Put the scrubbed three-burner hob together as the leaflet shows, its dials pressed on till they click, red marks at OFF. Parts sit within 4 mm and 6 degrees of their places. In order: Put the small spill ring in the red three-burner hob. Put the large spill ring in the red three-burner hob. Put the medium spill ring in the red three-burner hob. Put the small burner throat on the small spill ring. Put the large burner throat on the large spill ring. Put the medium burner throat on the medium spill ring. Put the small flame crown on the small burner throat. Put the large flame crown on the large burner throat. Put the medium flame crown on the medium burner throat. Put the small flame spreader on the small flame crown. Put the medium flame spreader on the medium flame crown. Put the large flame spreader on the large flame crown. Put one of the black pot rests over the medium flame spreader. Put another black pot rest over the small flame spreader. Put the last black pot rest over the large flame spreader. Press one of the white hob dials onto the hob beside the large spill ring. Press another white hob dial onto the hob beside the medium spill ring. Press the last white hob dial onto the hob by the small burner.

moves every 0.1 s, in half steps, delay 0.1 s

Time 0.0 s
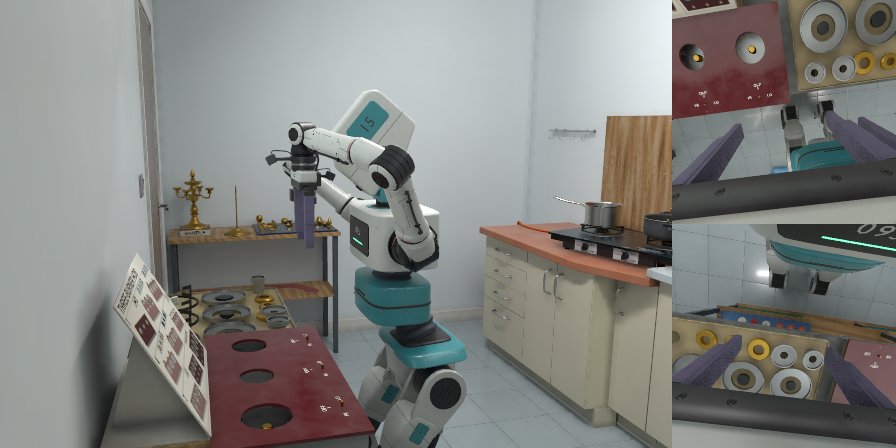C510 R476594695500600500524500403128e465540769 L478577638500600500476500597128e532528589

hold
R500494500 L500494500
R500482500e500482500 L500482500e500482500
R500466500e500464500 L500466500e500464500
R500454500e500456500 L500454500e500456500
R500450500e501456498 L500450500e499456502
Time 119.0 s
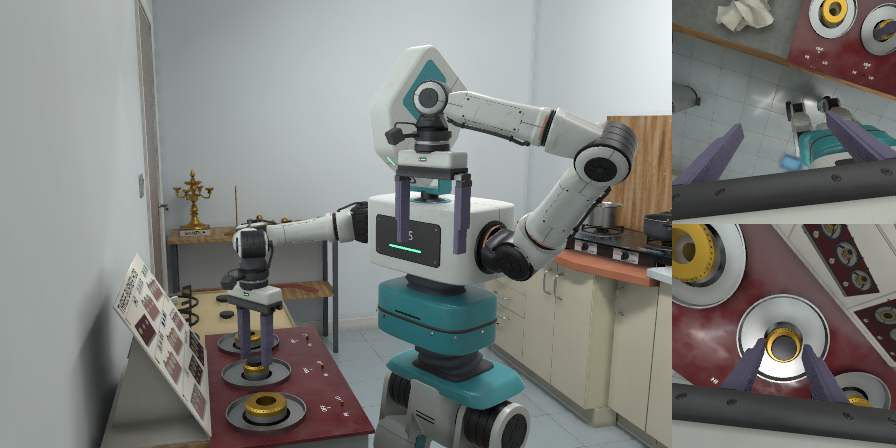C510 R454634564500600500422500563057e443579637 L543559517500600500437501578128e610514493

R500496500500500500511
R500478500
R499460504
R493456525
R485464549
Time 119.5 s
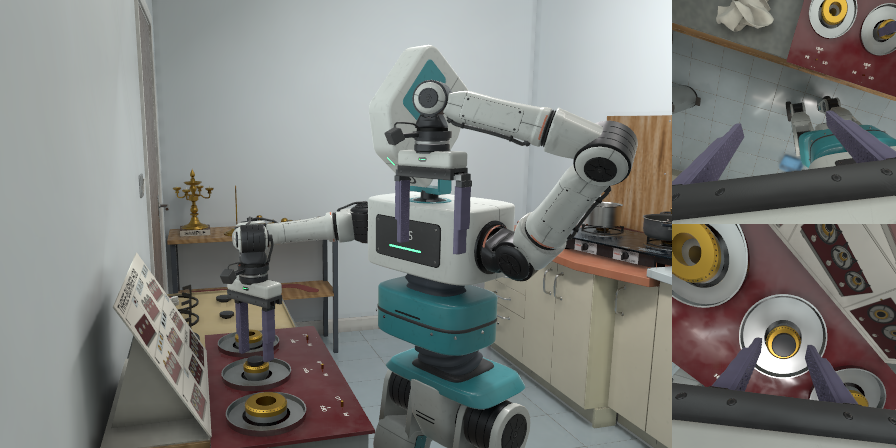C510 R454630564500600500422500563068e443577637 L543559517500600500437501578128e610514493

R477480576500500500500
R471494594e509486600
R469504603e518490605
R469508603
R469510603
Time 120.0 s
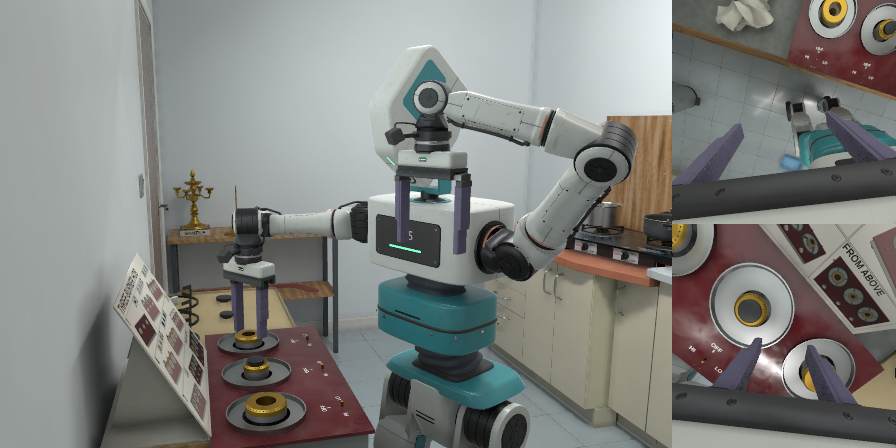C510 R448625585500600499422500563068e445573659 L543559518500600500437500578128e610514492

R469510600
R469510600
R469510603
R469510603
R469510600
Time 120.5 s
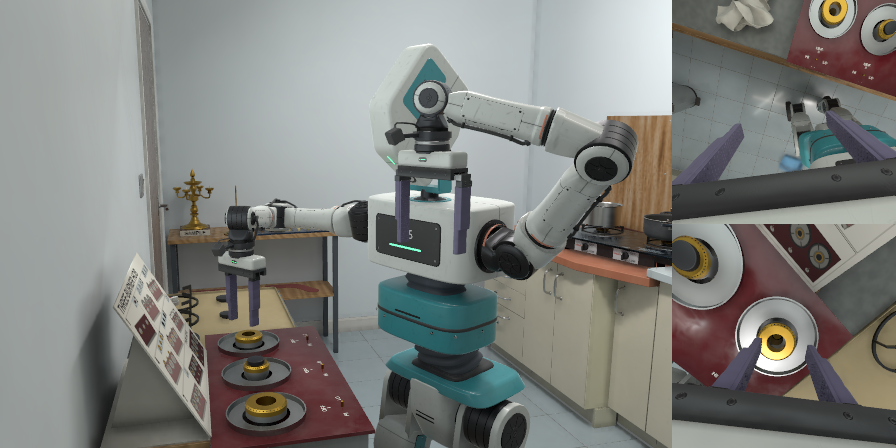C510 R438628616500600500422500563068e461570690 L543559517500600500437500578128e610514492

R469514600
R471516601
R471518601e558486549
R469518600e554492541
R469520600
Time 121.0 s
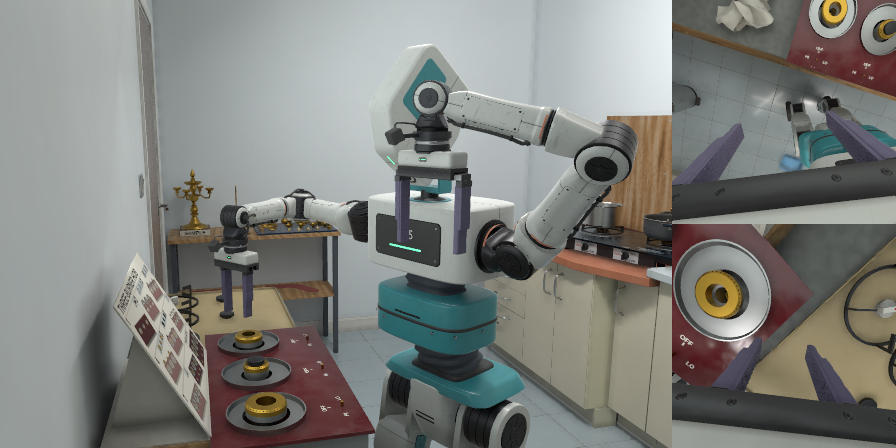C510 R430632644500600500422500563068e477566705 L543559517500600500437500578128e610514493

R469522600
R469524600
R469522600
R469522600
R469522600
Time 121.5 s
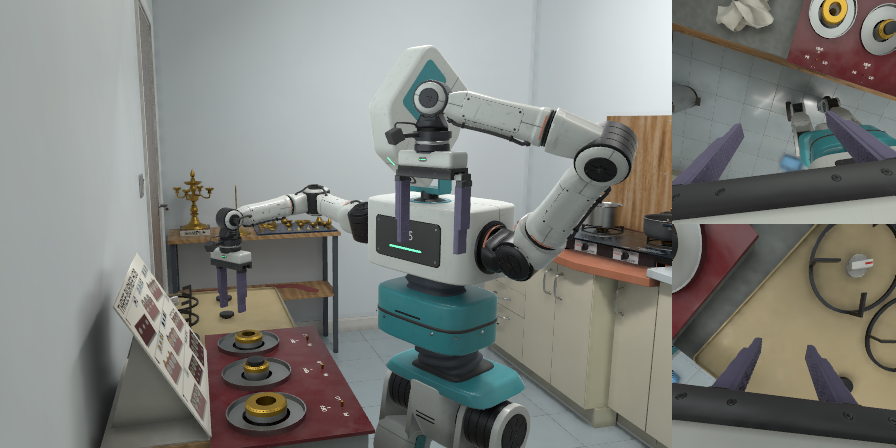C510 R422638671501600500422501563068e486562710 L543559517500600500437500578128e610514493

R472522599
R470522598e503508502
R469524600
R470522595
R475518582
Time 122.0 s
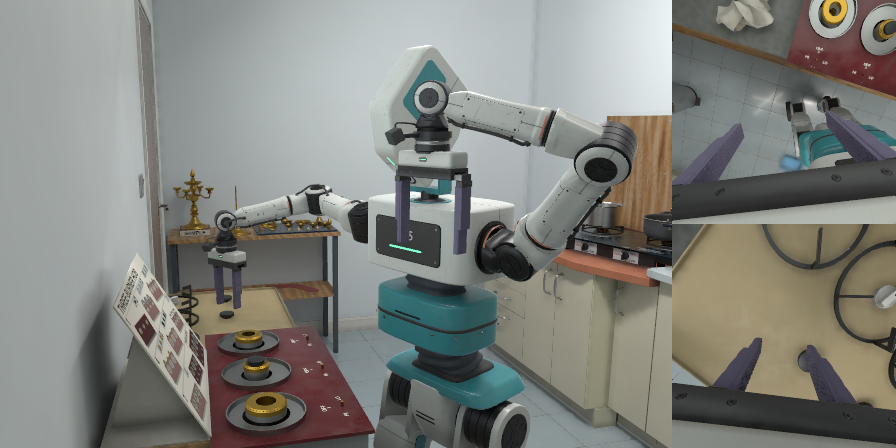C510 R414644696500600499422501563068e486563710 L543559517500600500437500578128e610514492

R481514561
R489508531
hold
R500500500
hold
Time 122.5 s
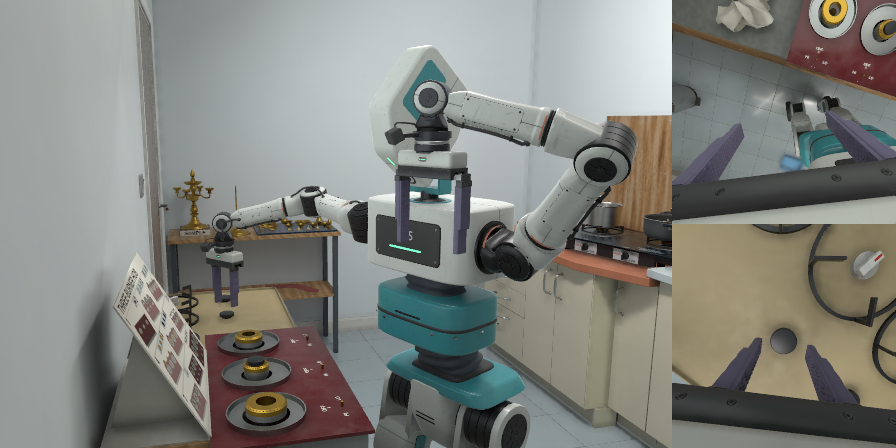C510 R410647710500600500422500563068e483564709 L543559517500600500437500578128e610514493

R500502500
R500520500
R501540498
R501542498
R500532500
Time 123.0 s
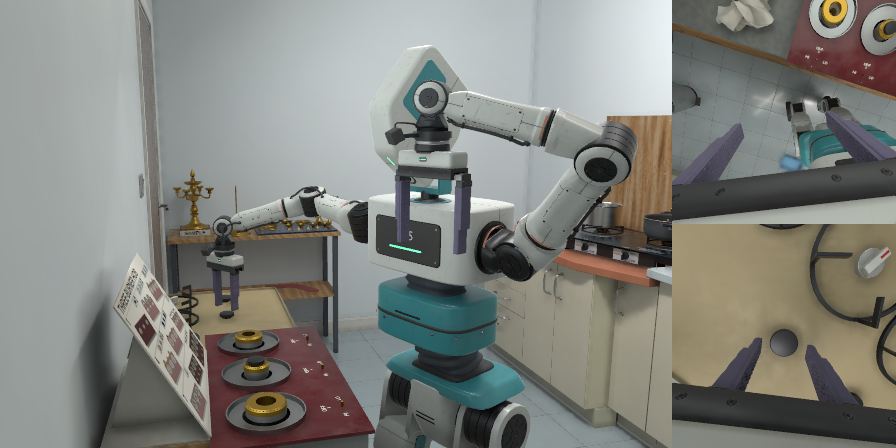C510 R410652710500600500422500563068e482564708 L543559517500600500437501578128e610514493

R500518500
R500506500
hold
R500500500500500500473
hold
hold
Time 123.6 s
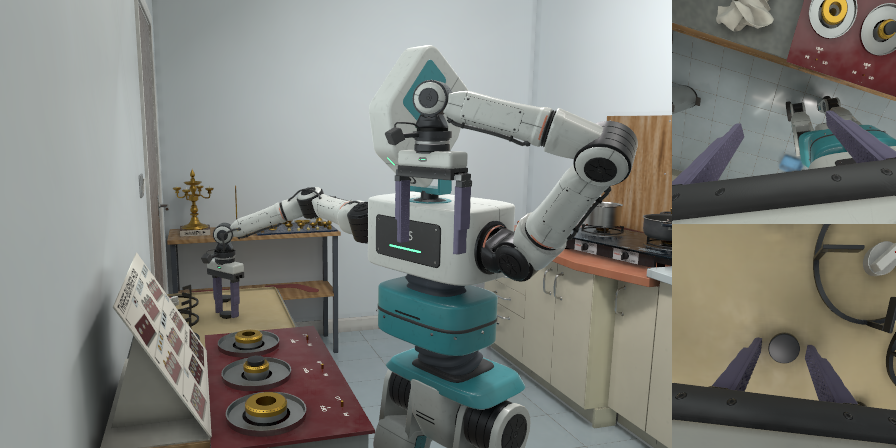C510 R410656710500600500422500563068e481565708 L543559517500600500437501578128e610514493

hold
hold
hold
R500496500
R500482500
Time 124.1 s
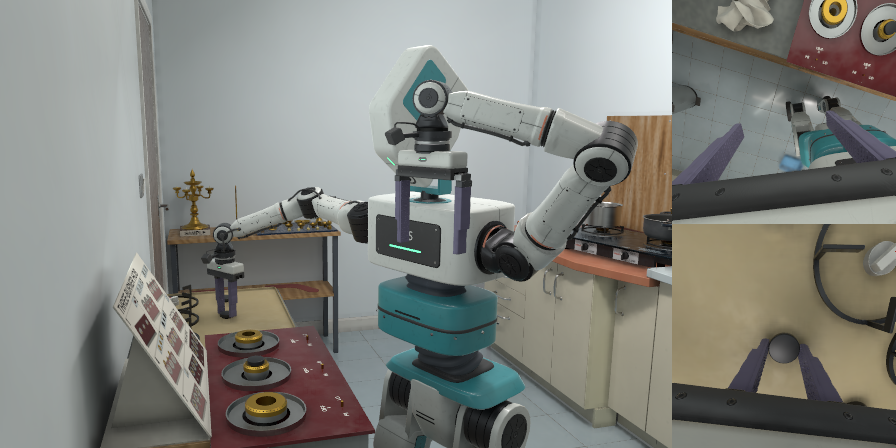C510 R410656710500600500422500563047e481565708 L543559517500600500437501578128e610514493

R500468500
R500460500
R500462500
R500476500
hold
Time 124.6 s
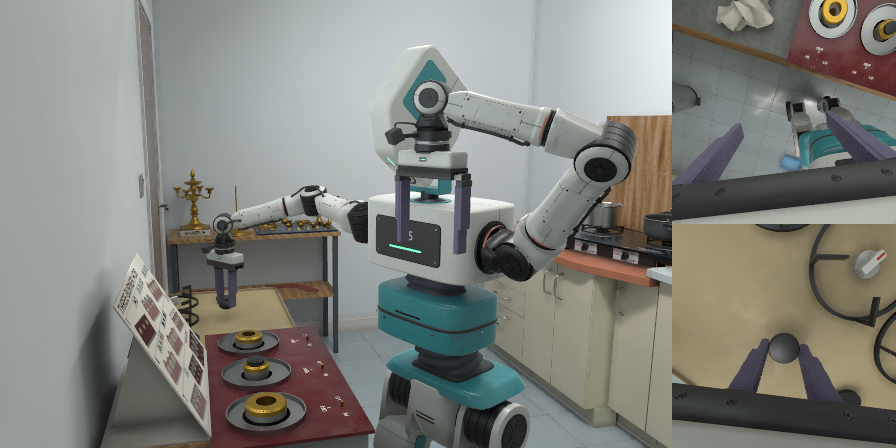C510 R410647710500600500422500563047e483563709 L543559517500600500437501578128e610514493

hold
hold
R508494476500498500500
R517488448e518498509
R524480425500498500500e524498511
R530478407498496499500
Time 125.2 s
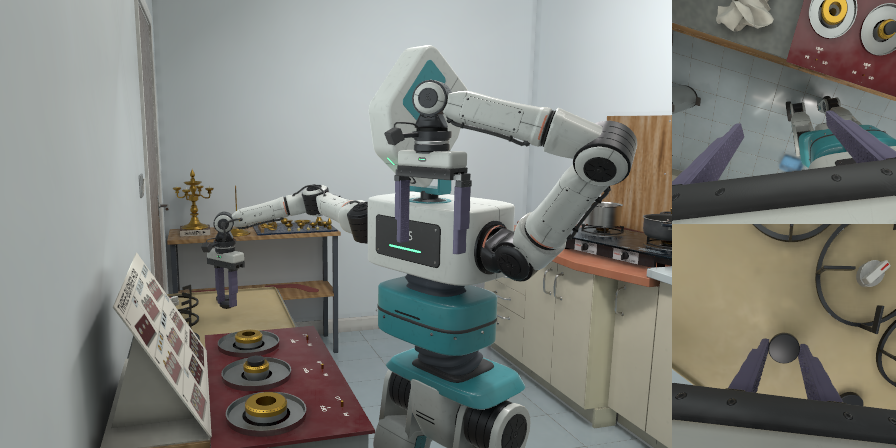C510 R412646704500600500422500562047e485563710 L543559518500600500437501578128e610514493

R533476402498496499500
R533476402498496499500
R534476400498496499500
R534476400
R533476402498496499500e479514491
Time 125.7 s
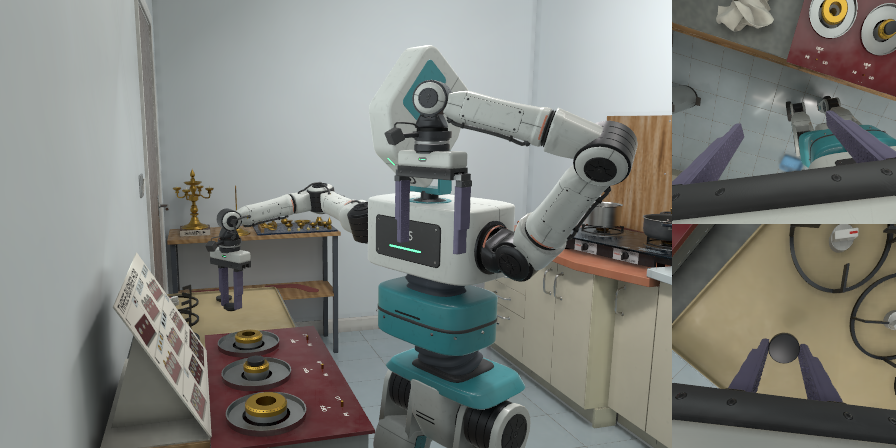C510 R421639675499600500419499559047e487561710 L543559517500600499437501578128e610514493

R531476400
R531476400498496499500
R535478401500496497500
R534478400498496499500
R532478399500496500500
